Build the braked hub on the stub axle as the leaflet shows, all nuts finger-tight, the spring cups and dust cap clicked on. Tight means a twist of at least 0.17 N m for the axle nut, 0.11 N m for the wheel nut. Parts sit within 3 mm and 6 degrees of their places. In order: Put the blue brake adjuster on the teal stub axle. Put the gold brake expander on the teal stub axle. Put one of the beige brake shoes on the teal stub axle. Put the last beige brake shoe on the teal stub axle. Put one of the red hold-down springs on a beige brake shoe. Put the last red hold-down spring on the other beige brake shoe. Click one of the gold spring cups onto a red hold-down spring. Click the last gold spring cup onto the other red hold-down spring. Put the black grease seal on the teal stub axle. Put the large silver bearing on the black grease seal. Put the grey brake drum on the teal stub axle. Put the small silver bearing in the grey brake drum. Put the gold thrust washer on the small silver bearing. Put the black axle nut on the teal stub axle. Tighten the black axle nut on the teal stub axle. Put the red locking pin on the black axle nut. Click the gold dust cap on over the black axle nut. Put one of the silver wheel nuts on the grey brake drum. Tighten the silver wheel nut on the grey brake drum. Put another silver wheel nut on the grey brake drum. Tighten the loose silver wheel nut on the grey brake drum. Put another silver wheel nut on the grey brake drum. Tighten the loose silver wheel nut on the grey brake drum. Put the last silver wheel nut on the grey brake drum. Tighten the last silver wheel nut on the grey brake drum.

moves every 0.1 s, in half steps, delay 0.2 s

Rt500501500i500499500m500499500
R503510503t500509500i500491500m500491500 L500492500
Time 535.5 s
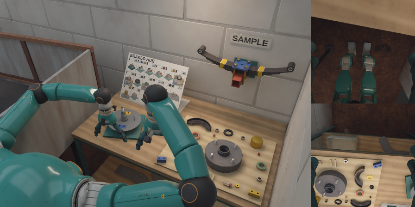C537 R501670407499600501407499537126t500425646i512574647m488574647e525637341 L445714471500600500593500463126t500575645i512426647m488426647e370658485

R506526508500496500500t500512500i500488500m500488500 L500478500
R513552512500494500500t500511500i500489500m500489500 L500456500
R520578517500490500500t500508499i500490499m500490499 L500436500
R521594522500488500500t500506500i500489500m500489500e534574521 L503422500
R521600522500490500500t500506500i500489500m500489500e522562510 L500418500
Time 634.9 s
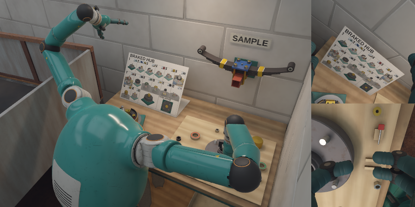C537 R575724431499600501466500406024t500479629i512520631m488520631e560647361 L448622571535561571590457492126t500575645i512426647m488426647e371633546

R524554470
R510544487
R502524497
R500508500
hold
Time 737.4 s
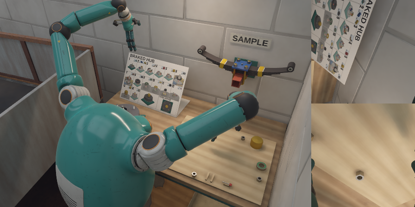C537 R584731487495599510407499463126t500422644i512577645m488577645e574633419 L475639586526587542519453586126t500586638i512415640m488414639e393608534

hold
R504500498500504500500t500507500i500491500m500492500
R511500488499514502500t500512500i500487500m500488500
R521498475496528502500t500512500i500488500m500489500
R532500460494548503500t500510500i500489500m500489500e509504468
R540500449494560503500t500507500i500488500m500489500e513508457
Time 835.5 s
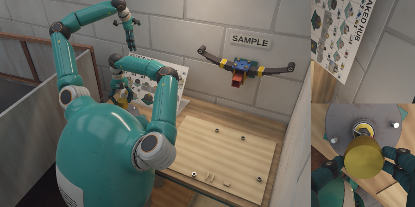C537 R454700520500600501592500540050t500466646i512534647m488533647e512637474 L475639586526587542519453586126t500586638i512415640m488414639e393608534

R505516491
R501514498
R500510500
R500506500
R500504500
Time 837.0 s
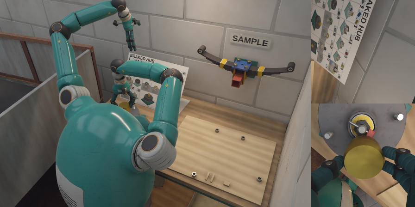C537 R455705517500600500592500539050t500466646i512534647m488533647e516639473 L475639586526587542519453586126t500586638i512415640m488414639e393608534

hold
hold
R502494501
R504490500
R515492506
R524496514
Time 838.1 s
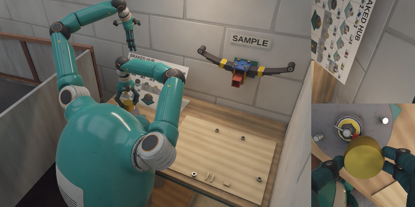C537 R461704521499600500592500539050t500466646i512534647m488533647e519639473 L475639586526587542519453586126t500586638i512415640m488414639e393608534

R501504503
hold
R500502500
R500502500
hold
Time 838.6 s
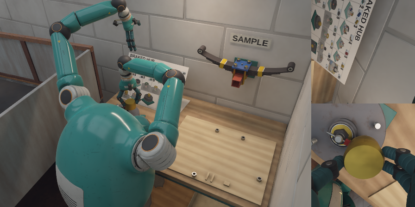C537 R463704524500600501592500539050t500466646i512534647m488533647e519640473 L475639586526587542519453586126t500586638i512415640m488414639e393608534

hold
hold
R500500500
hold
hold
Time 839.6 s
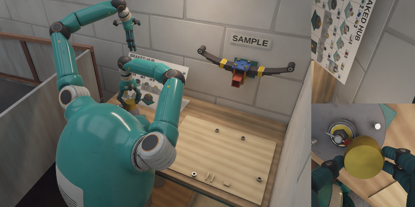C537 R463705524500600501592500539050t500466646i512534647m488533647e519641473 L475639586526587542519453586126t500586638i512415640m488414639e393608534

hold
hold
hold
hold
hold
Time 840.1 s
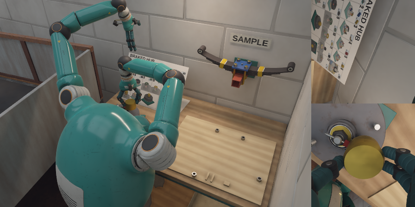C537 R463705524500600501592500539050t500466646i512534647m488533647e518641473 L475639586526587542519453586126t500586638i512415640m488414639e393608534

hold
hold
hold
R499498502
hold
hold
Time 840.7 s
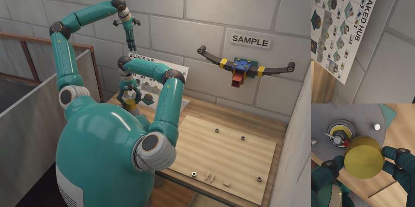C537 R463705524500600501592500539050t500466646i512534647m488533647e518641473 L475639586526587542519453586126t500586638i512415640m488414639e393608534

hold
hold
hold
R502502501
hold
R500502500
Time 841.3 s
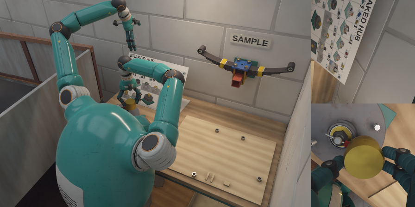C537 R463705525500600501592500539050t500466646i512534647m488533647e518641473 L475639586526587542519453586126t500586638i512415640m488414639e393608534

R500502500
hold
hold
hold
hold
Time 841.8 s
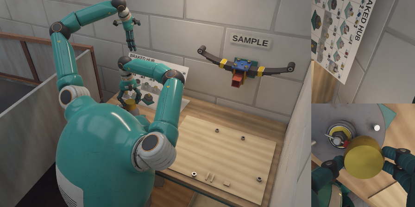C537 R463705525500600501592500539050t500466646i512534647m488533647e518641473 L475639586526587542519453586126t500586638i512415640m488414639e393608534

hold
R500498500
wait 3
R500498500
hold
hold
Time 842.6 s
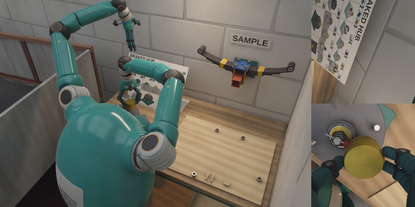C537 R463705525500600501592500539050t500466646i512534647m488533647e518641473 L475639586526587542519453586126t500586638i512415640m488414639e393608534

R500498500
hold
R500498500
R500498500
hold
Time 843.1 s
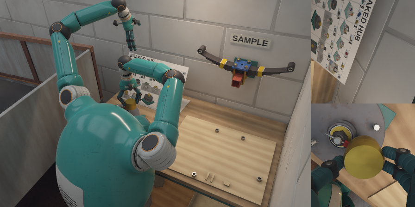C537 R463705525500600501592500539050t500466646i512534647m488533647e518641473 L475639586526587542519453586126t500586638i512415640m488414639e393608534

hold
hold
R497488498t500523494i500482496m500482496
R491478500t500534487i500473492m500473492
R476480502t500535487i500472492
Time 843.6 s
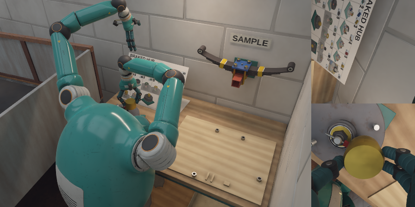C537 R463704525500600501592500539050t500466646i512534647m488533647e518641473 L475639586526587542519453586126t500586638i512415640m488414639e393608534

R459492504t500535486i500471491m500472491
R451500505
R451508505
R470526504
R490542501
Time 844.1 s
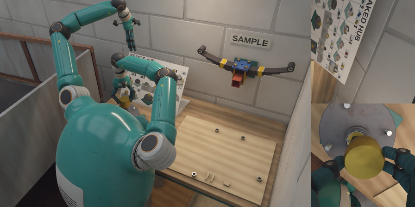C537 R454701526500600500592500539048t500468645i512533647m488533646e511639474 L475639586526587542519453586126t500586638i512415640m488414639e393608534

R500540500
R500528500
R500522500
R500522500
R500522500
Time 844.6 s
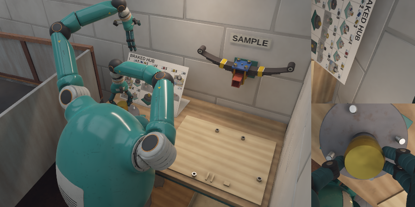C537 R452710526500600500592500539048t500468645i512533647m488533646e507644476 L475639586526587542519453586126t500586638i512415640m488414639e393608534

R500520500
hold
hold
hold
hold
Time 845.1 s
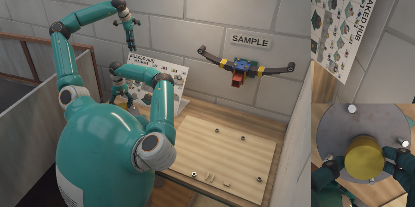C537 R451713526499600501592500539048t500468645i512533646m488533646e508646476 L475639586526587542519453586126t500586638i512415640m488414639e393608534

R500508500
R500502500
R500496500
R500492500
R500492500
hold
R500492500
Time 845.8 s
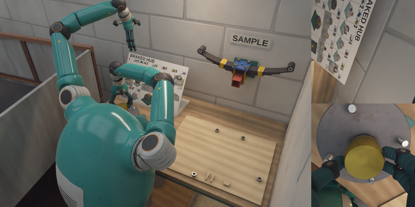C537 R452712526500600500592500539048t500468645i512533647m488533646e508645476 L475639586526587542519453586126t500586638i512415640m488414639e393608535

hold
Rt500526491i500478494m500478494
Rt500509498i500492499m500492499
R500492500500498500500t500499500i500501500m500501500
Rt500498500i500502500m500502500
R500494500500500500500t500498500i500503500m500503500
R500500500t500497500i500504500m500504500
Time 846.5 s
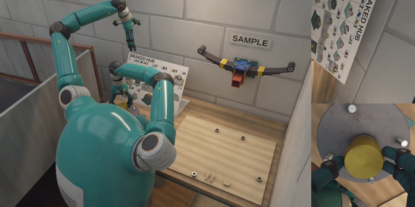C537 R452712526500600501592500540052t500465645i512535647m488534647e508645476 L475639586526587542519452586126t500586638i512415640m488414639e393608534

R500500500t500493500i500506500m500506500
R498484499i500504500m500505500
R502466497t500496500m500503500
R517452487500498500500
R535450474500494500500e544460483
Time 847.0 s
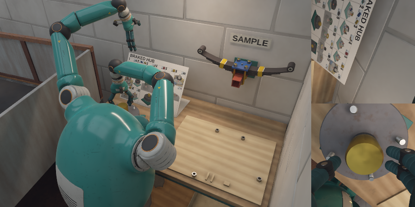C537 R451708526500600501592500540065t500459645i512540647m488540647e507644476 L475639586526587542519453586126t500586638i512415640m488414639e393608534

R559478457500488500500
R576512442498484499500
R585530435498482499500
R586528438500482500500
R587528436498482499500
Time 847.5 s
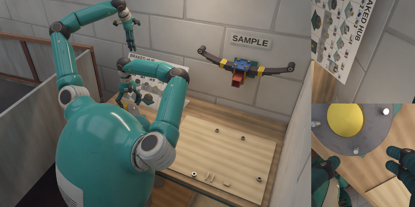C537 R466703515500600501587500549065t500458645i512540647m488541647e523637471 L475639586526587542519453586126t500586638i512415640m488414639e393608534

R585528435498482499500
R584528437498484499500
R584528437498484499500
R585528435498482499500e577510433
R585526435498482499500e573508428
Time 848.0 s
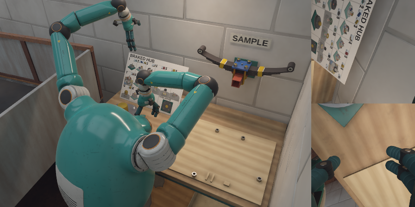C537 R489711498500600501578499562065t500458645i512540647m488541647e549640458 L475639586526587542519453586126t500586638i512415640m488414639e393608534

R585526435498482499500e569512422
R585528435498482499500e563516416
R586528438498482499500e557514408
R585528435498482499500e551514402
R585528435498484499500e545512397
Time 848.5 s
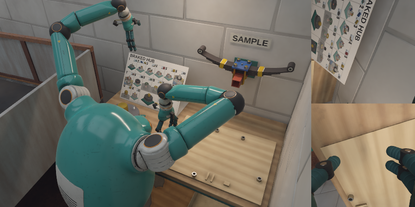C537 R512718480500600501566499575065t500458645i512540647m488541647e569644437 L475639586526587542519453586126t500586638i512415640m488414639e393608534

R585528435498484499500e537512394
R585528435498482499500e527508391
R585528435498482499500
R584526437498482499500
R576524442500484500500
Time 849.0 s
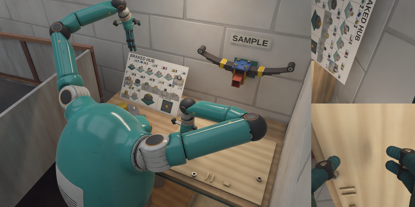C537 R535726462500600500553500585065t500458645i512540647m488541647e580647408 L475639586526587542519453586126t500586638i512415640m488414639e393608534

R561520454500488500500
R540514470498492499500
R520506486498496499500
hold
R500500500
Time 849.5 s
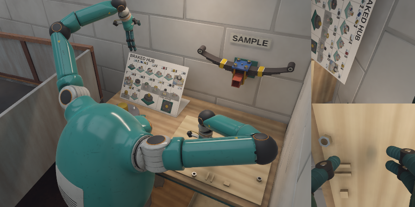C537 R551731450500600500543500590065t500458645i512540647m488541647e580648385 L475639586526587542519453586126t500586638i512415640m488414639e393608534

R500500500
hold
B499504498
B497511495
B494519491
B492526488
B491530486
